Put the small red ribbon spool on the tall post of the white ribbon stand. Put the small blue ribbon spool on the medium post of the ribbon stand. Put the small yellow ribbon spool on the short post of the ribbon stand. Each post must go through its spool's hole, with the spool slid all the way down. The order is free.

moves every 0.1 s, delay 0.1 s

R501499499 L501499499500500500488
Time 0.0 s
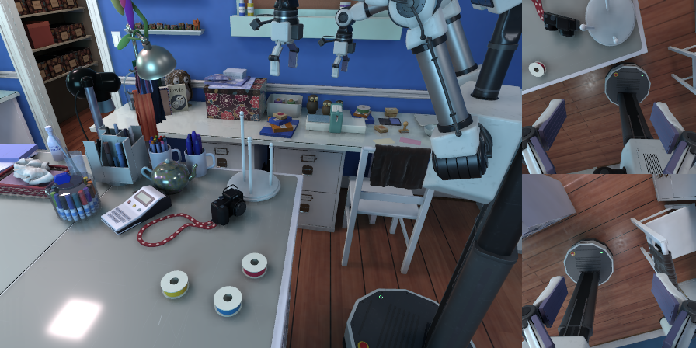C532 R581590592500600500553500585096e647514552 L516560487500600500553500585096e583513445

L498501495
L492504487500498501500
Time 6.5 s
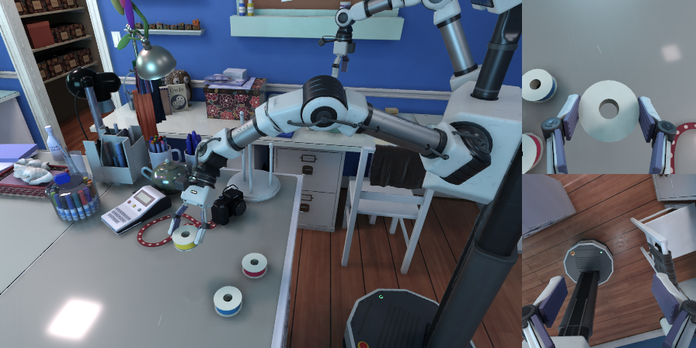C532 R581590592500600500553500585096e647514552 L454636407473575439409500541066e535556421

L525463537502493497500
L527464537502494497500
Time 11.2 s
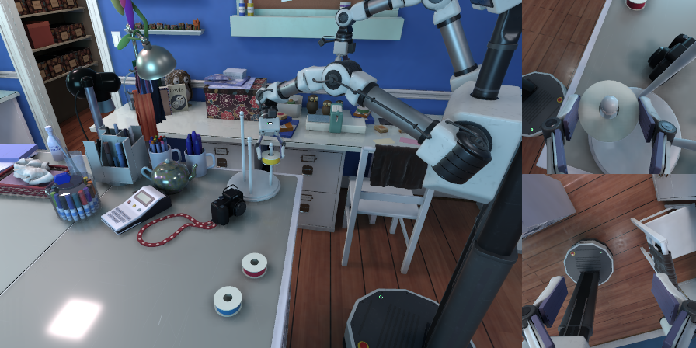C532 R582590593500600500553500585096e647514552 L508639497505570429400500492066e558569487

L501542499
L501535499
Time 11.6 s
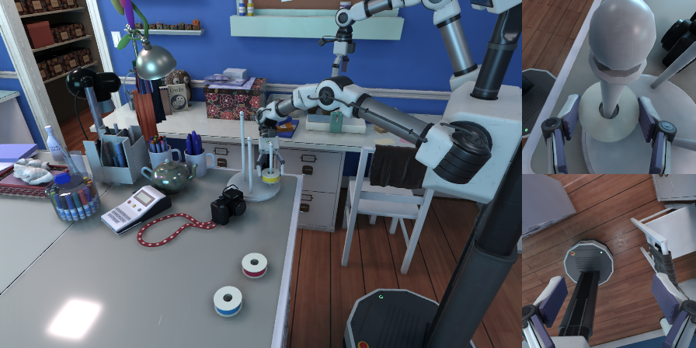C532 R581590593500600500553500585096e647514552 L508655497505570429400500493066e556579488

L502510499500500500510
L501504499500500500508
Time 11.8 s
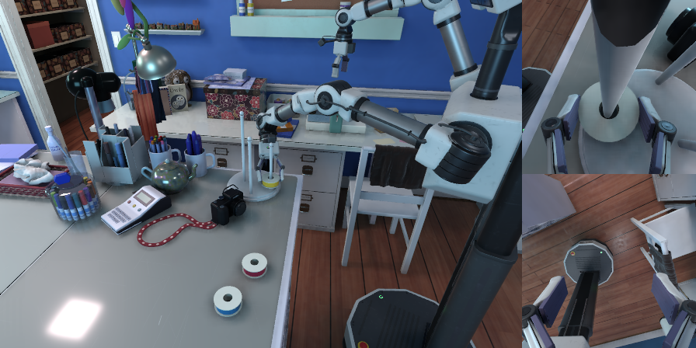C532 R581590593500600500553500585096e647514552 L508659497505571429400500493066e556581488

hold
hold
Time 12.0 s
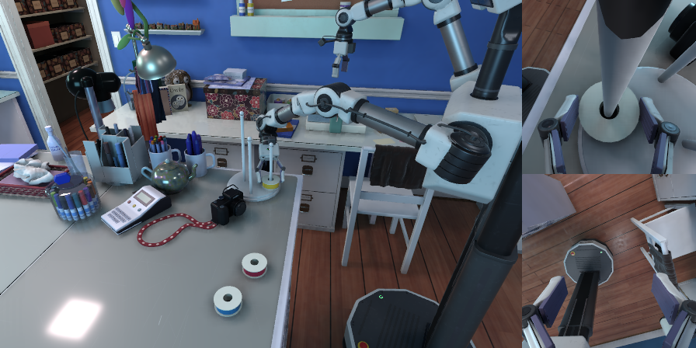C532 R582590592500600500553500585096e647514552 L508660497505570429400500493074e556582488

hold
hold
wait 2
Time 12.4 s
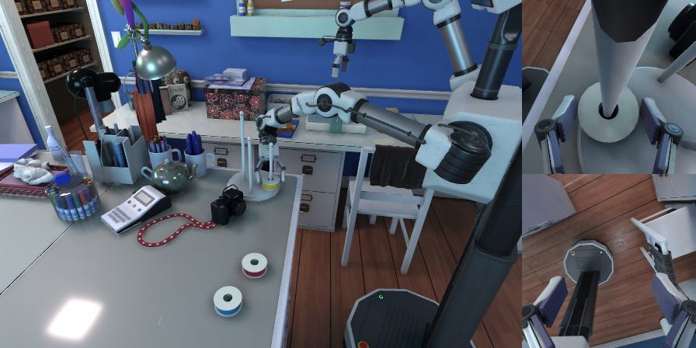C532 R581590593500600500553500585096e647514552 L508660497505570429400500493074e556581488

L502499499
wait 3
L501488499
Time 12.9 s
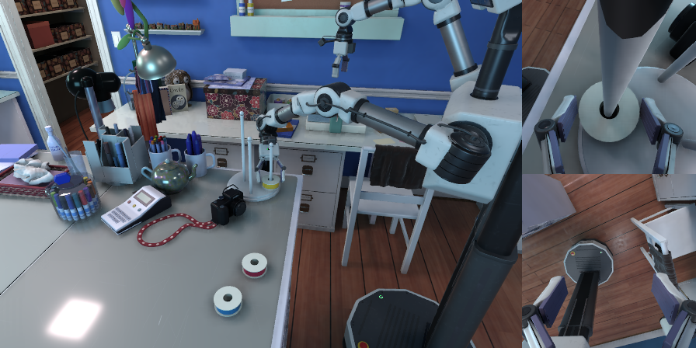C532 R582590593500600500553500585096e647514552 L508659497505570429400500493074e556581488

L501477500
L501465502
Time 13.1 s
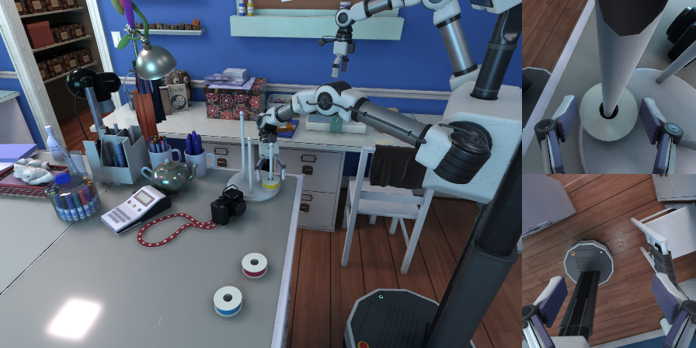C532 R581590593500600500553500585096e647514552 L508655497505571429400500493074e556578488

L501456503
L501449503
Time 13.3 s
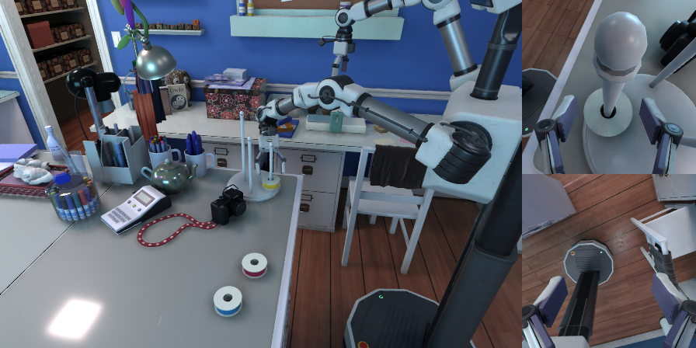C532 R581590593500600500553500585096e647514552 L508646498505571429400500493074e558573488

L501447502
L502444501500500499500
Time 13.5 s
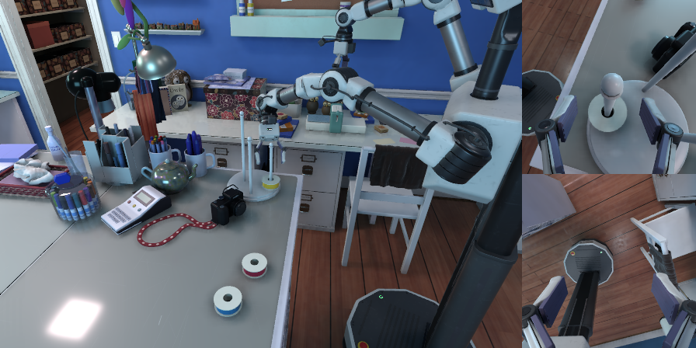C532 R582590593500600500553500585096e647514552 L508638499505571429400500493074e559570487

L503446497500500498500
L508452484499501496500
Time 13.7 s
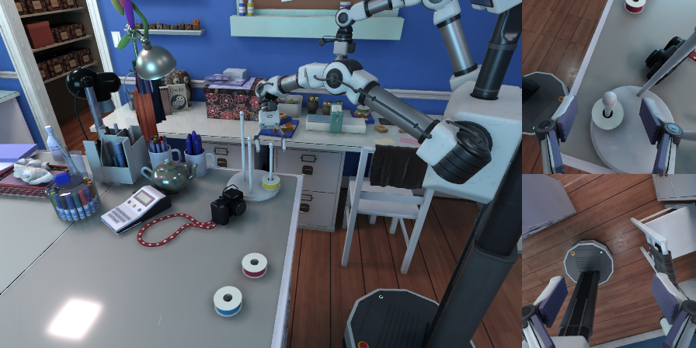C532 R582590593500600500553500585096e647514552 L508626499505571430400500493074e560564487

L513459469498502493500
L515470456497502491500
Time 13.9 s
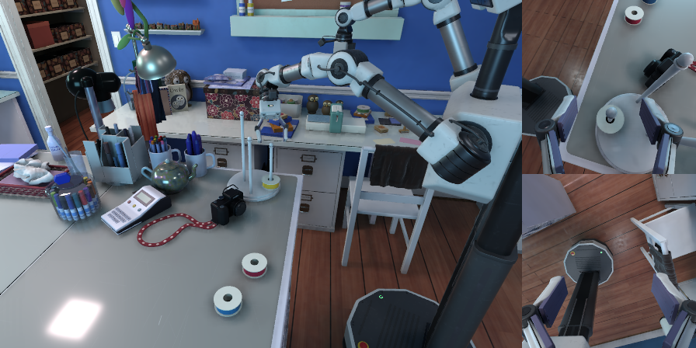C532 R581590593500600500553500585096e647514552 L510615493508570429400505495074e564552482

L512480449498501490500
L507489446498500491500
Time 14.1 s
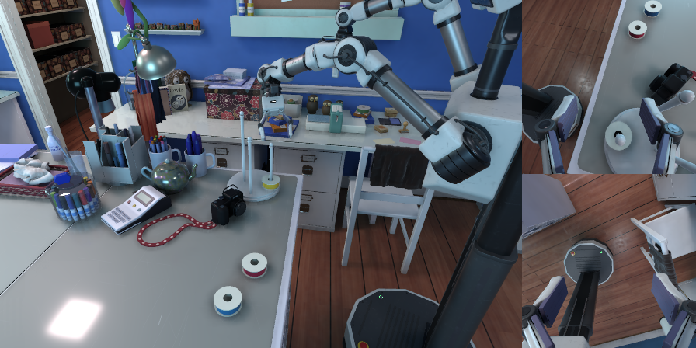C532 R582590593500600500553500585096e647514552 L513610483511568428401512496074e565543477

L502496444498499492500
L497503444498499494500
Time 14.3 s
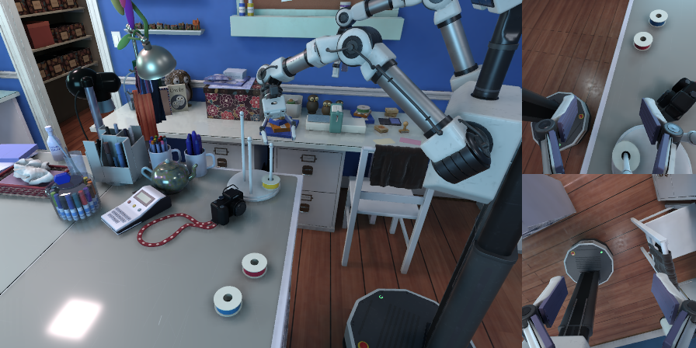C532 R582590592500600500553500585096e647514552 L514609472516567427402517495074e564538470

L493508444499499495500
L490512446499500496500
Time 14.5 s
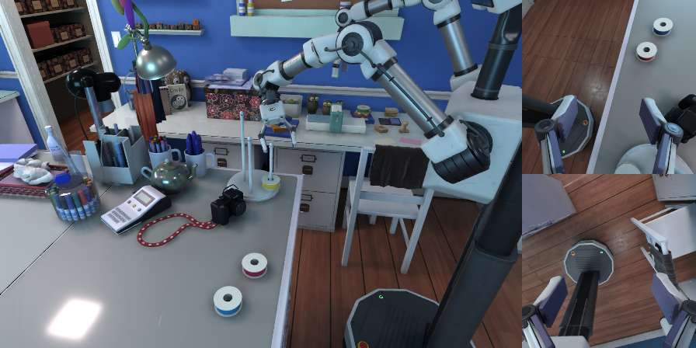C532 R581590592500600500553500585096e647514552 L513610463518566427402520494074e563537467

L488515448499500497500
L486519449500500498500
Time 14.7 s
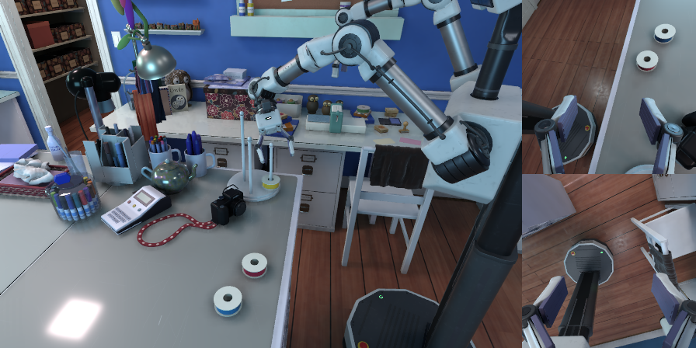C532 R581590592500600500553500585096e647514552 L510612452520565427403523494074e559535459

L484522450
L482523452
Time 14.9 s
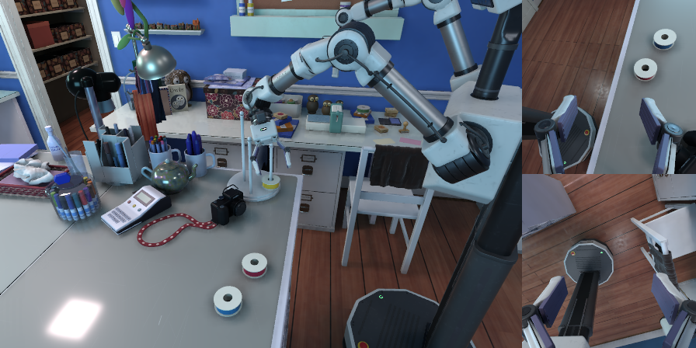C532 R581590592500600500553500585096e647514552 L506618439522565427403525494074e551537446

L481525453500500502500
L480526454501500503500
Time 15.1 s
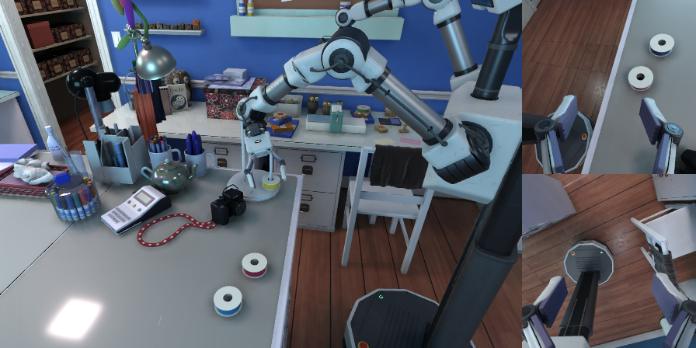C532 R581590592500600500553500585096e647514552 L503621432522565427403525494074e549538442

L479526455501501504500
L479526455501501506500
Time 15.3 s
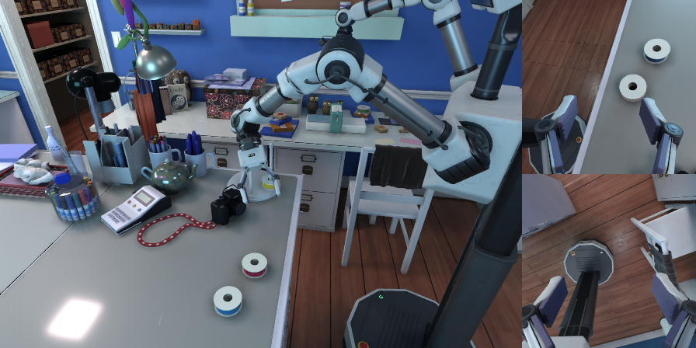C532 R581590592500600500553500585096e647514552 L497628420520567428403522494074e543543431

L478526456501500507510
L478526457501500508500
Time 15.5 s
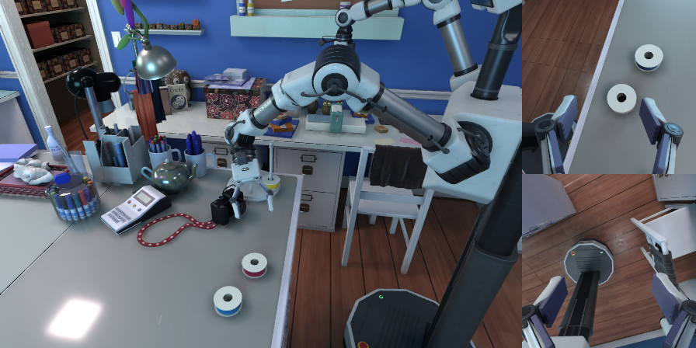C532 R581590592500600500553500585096e647514552 L492634411517568429402518493075e540547423

L478526456500500509500
L479526456500500509500
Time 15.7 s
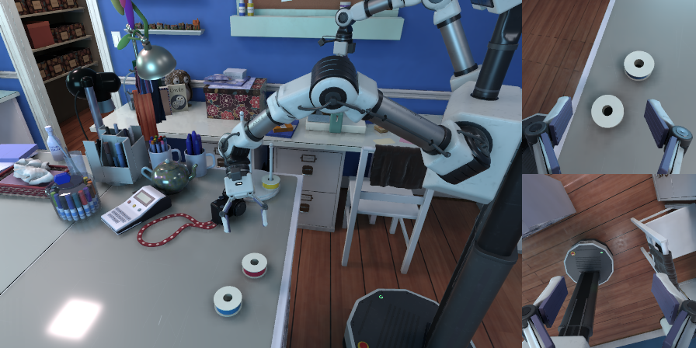C532 R581590592500600500553500585096e647514552 L487639402514570430401512493084e538552416

L480527457500500509500
L484526461500500508500
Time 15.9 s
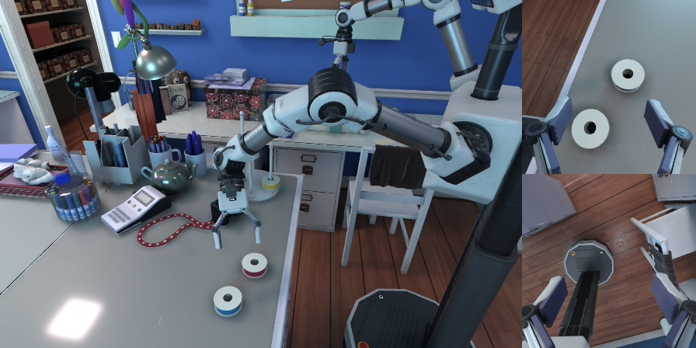C532 R581590592500600500553500585096e647514552 L483645392510571430401507492084e536557410

L489524467499500506500
L494520476499501504500
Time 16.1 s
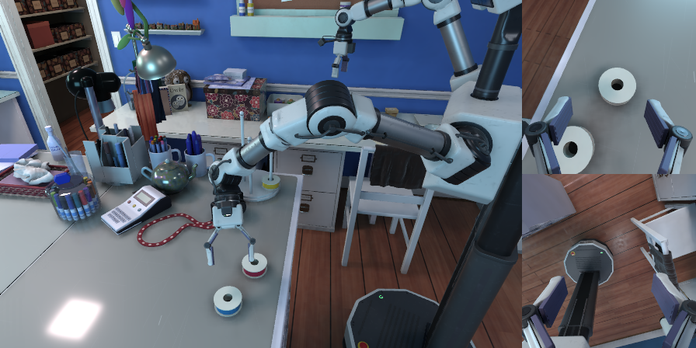C532 R581590592500600500553500585096e647514552 L480650385508571430400503492084e535561406

L498516484499501503500
L501508493
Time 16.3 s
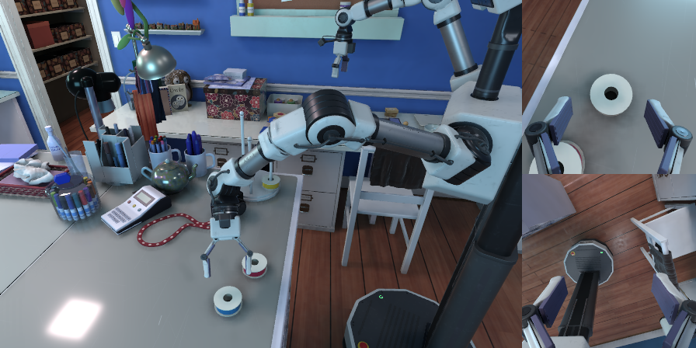C532 R581590592500600500553500585096e647514552 L479653382506571430400501492084e534562405

hold
L502500500
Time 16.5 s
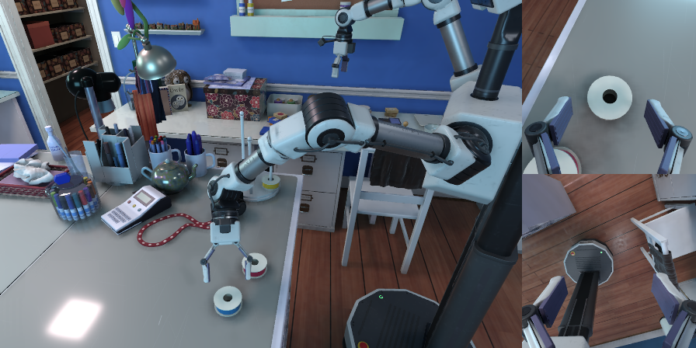C532 R581590592500600500553500585096e647514552 L479655381505571429400500493084e534564404

hold
L502500499
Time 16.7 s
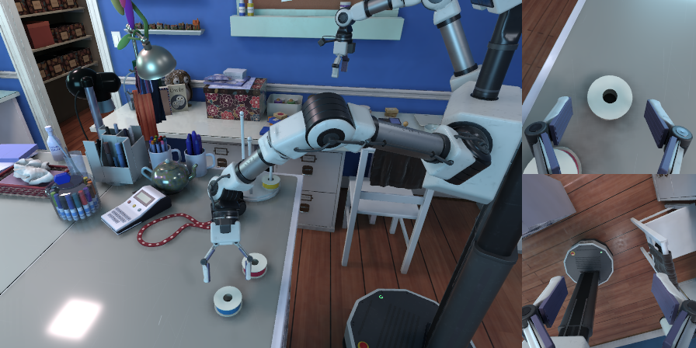C532 R581590592500600500553500585096e647514552 L479655381505571429400500493084e534564404

L501506495
L502513491
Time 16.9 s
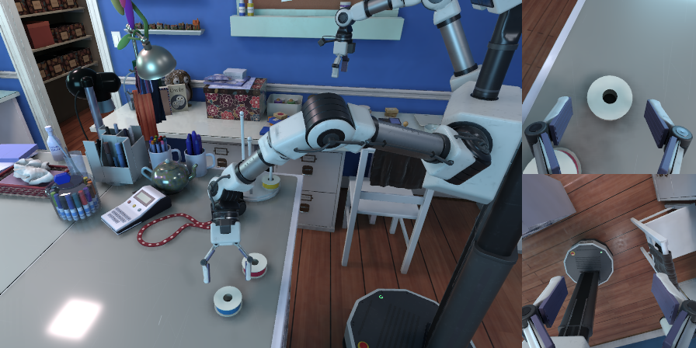C532 R581590592500600500553500585096e647514552 L479655381505571429400500493084e534564404

L502517488
L502518487
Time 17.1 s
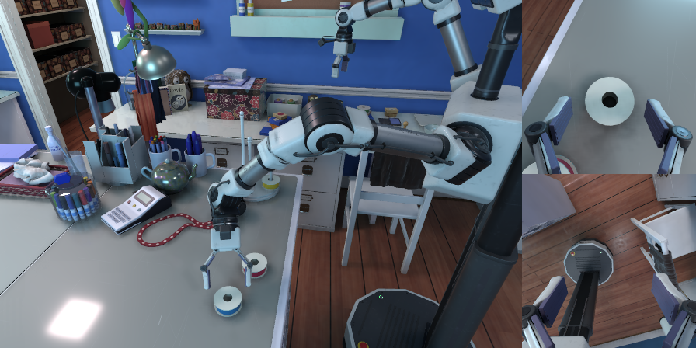C532 R581590592500600500553500585096e647514552 L479660378506571429400501493084e533568403

L502515489
L503509493
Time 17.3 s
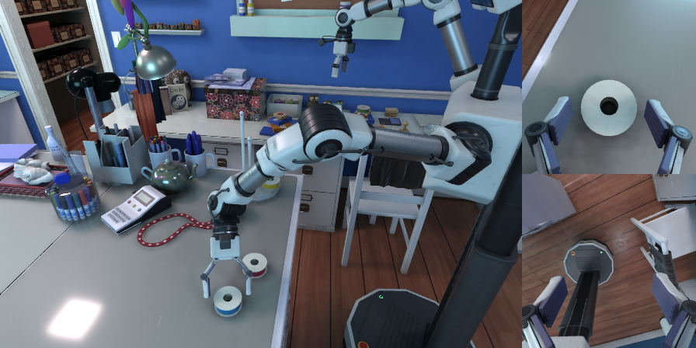C532 R581590592500600500553500585096e647514552 L479663375506571429400501493084e533569402

L502503498
L502500500
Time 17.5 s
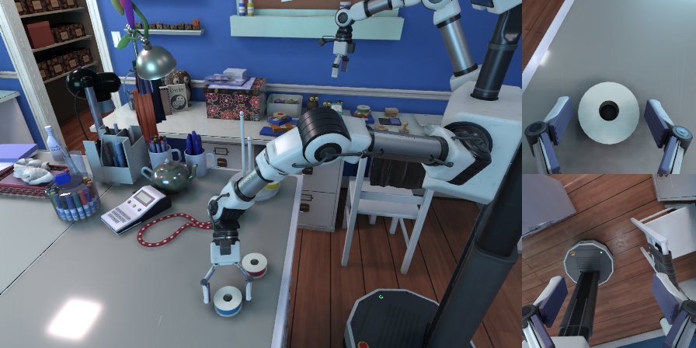C532 R581590592500600500553500585096e647514552 L479665374505571429400500493084e532571402

hold
L502498500500500501474
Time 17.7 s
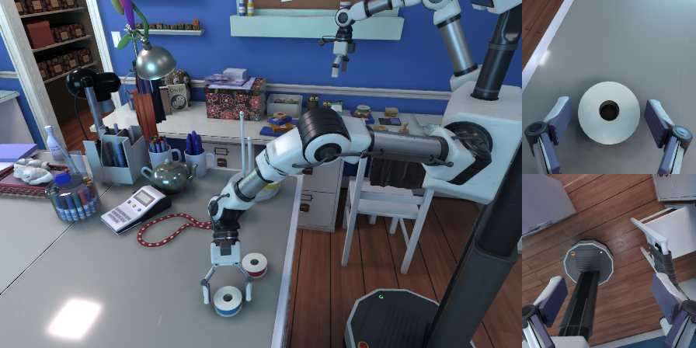C532 R581590592500600500553500585096e647514552 L479665374505571429400500493084e532571402

hold
hold
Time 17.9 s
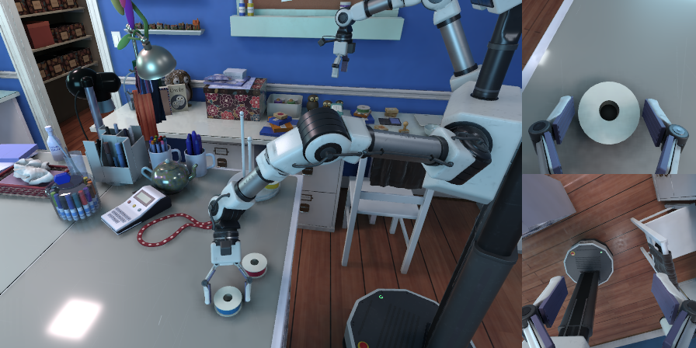C532 R581590592500600500553500585096e647514552 L479665374505571429400500493067e532571402

hold
L502498501
L501490503500501500500
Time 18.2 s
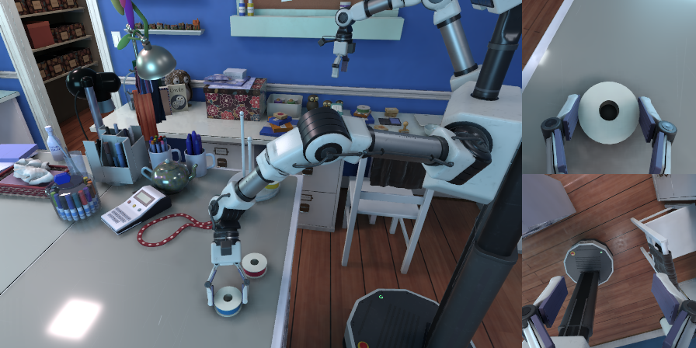C532 R581590592500600500553500585096e647514552 L479665374505571429400500493066e532571402

L500480508501503500500
L499471518501507499500
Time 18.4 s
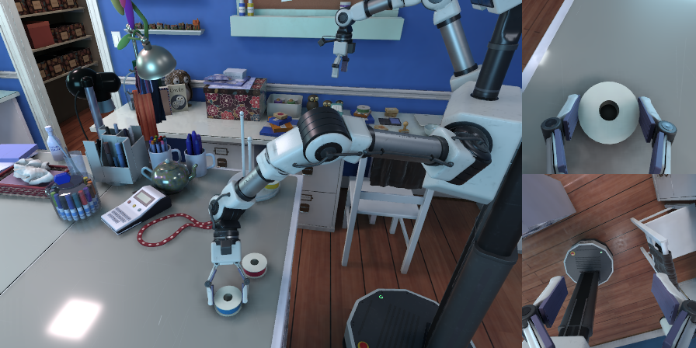C532 R581590592500600500553500585096e647514552 L479663375504571429400500494066e533568401

L498467529501511499500
L498468537501515500500
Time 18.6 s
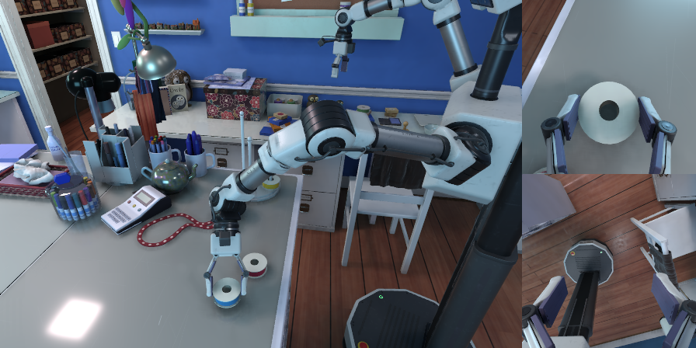C532 R581590592501600500553500585096e647514552 L478658378501571430400500498066e534565401

L497470542501518500500
L499473543501518500500
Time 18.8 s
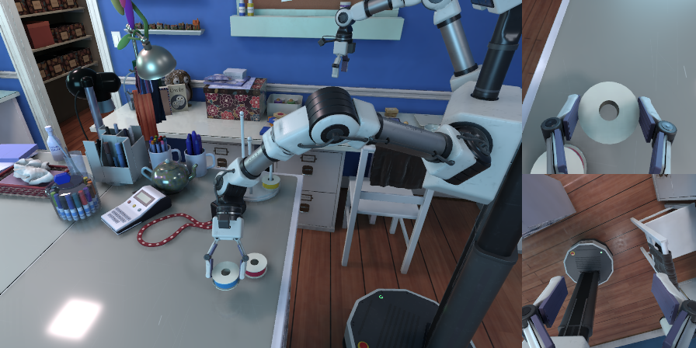C532 R581590592500600500553500585096e647514552 L477650388492572431401500512066e537556405

L501475543500518500500
L504476542500519500500
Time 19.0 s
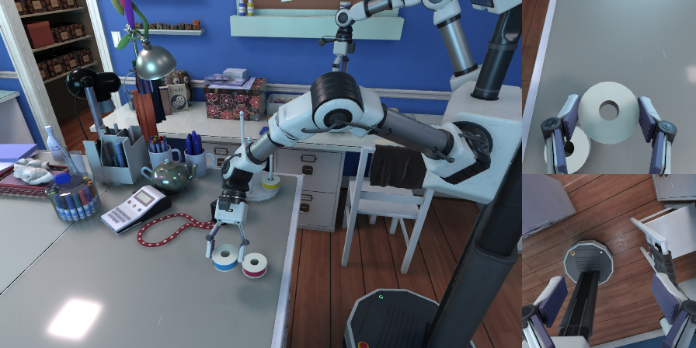C532 R581590592500600500553500585096e647514552 L477645397483572433403500525066e540550409

L505477541501519499500
L507477541501519499500
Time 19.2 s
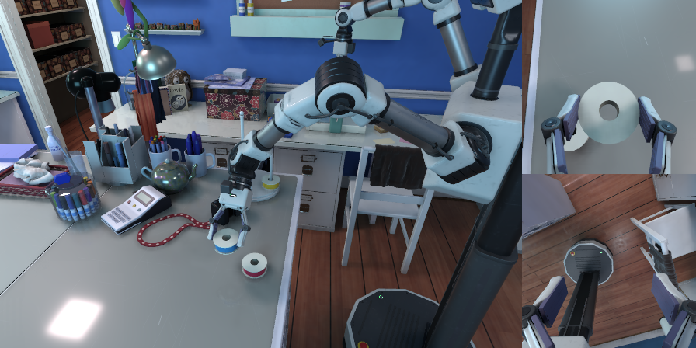C532 R581590592501600500553500585096e647514552 L477641404475572435407500536066e541547411

L508476541500519500500
L508475541500519500500
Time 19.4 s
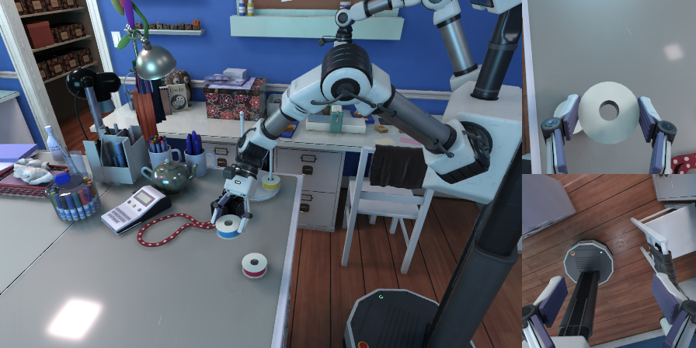C532 R581590592500600500553500585096e647514552 L478636413467572439412501548066e544541415

L508473541500519499500
L508471541500519500500
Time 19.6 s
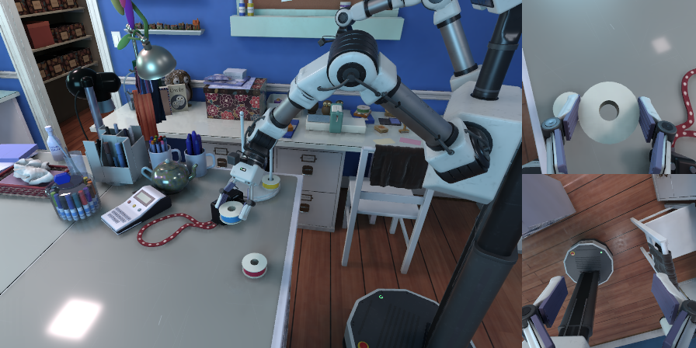C532 R581590592500600500553500585096e647514552 L480630423457572445422501563066e551533422

L506469542501519500500
R502499500 L504467543501519500500
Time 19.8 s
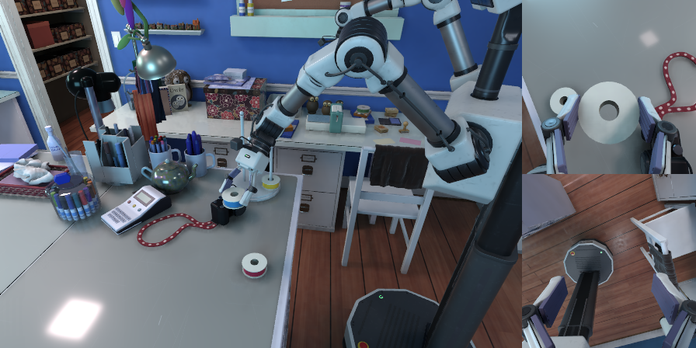C532 R581590592501600500553500585096e647514552 L481624432450572451431501573066e556528426

L503466544502519500500
L503468544502519501500
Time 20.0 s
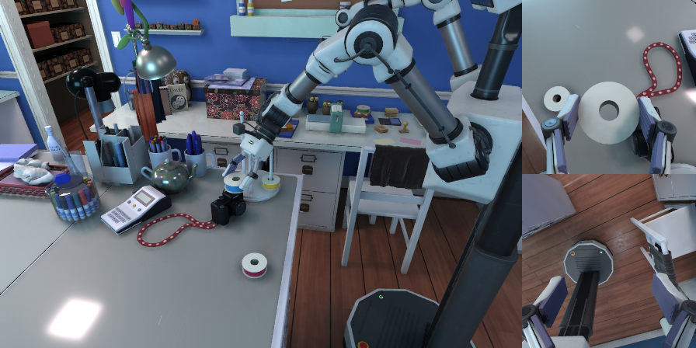C532 R581590592500600500553500585096e647514552 L482619439445572457439501579066e559525428

L503470543502519501500
L505474542501520500500
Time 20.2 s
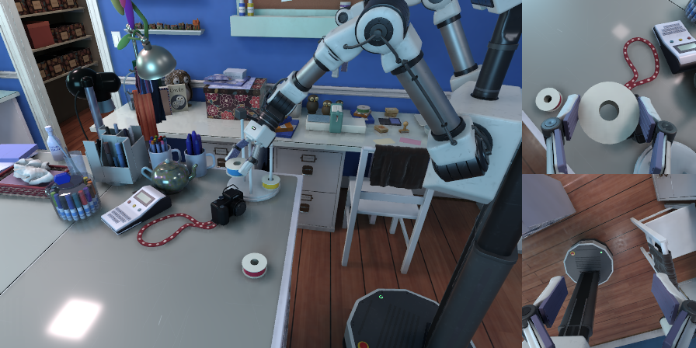C532 R581590592500600500553500585096e647514552 L482610450438572468453500589066e568519434

L507478541501520500500
L510481541501519500500
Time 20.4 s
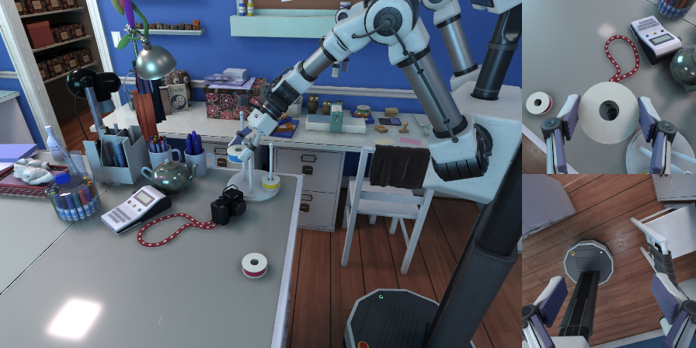C532 R581590592500600500553500585096e647514552 L483605459435572477466500594066e573517438

L511483541500519501500
L512489540500518501500
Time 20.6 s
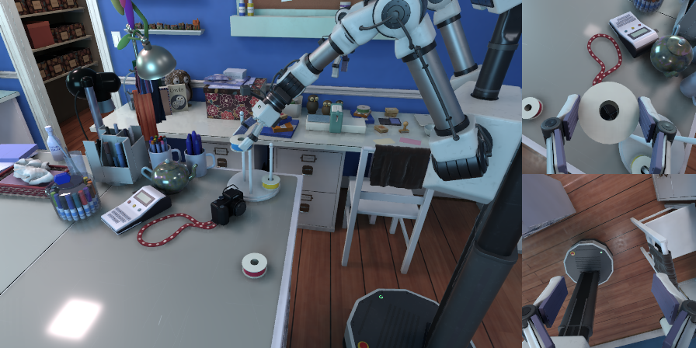C532 R581590592500600500553500585096e646514552 L486602468432572486479500598066e578515442

L511494536500515501500
L508500529500510501500
